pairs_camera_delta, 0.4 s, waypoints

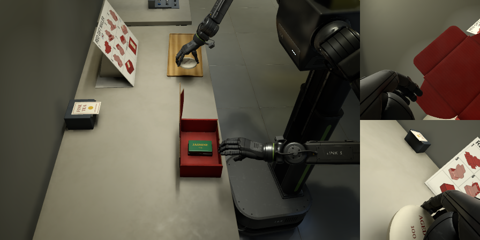R 39 -280 1505, -3 69 72, -97 14 -18, 81, tips 13 -11 103, 18 87 105, 3 87 105, -11 84 103, -23 81 89. L 163 108 1010, -66 41 64, 72 59 37, 60, tips 12 -3 104, 17 -75 105, 3 -75 105, -10 -76 102, -23 -77 91. Base. Camera 991, 1 -70 -72

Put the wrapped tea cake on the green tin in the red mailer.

R: position x=+48 y=+103 z=-123 rotation rx=+0.0 ry=-17.6 rz=-18.3 grip=-10 thumb thumb_x=+0 thumb_y=+23 thumb_z=+4 index index_x=+0 index_y=-13 index_z=+3 middle middle_x=+0 middle_y=-8 middle_z=+1 ring ring_x=+0 ring_y=-3 ring_z=+0 little little_x=+0 little_y=+0 little_z=+0 | L: position x=+0 y=+0 z=+0 index index_x=+0 index_y=+0 index_z=+0 middle middle_x=+0 middle_y=+0 middle_z=+0 ring ring_x=+0 ring_y=+0 ring_z=+0 little little_x=+0 little_y=+0 little_z=+0 | base forward=+0 left=+0 turn_left=+0.0
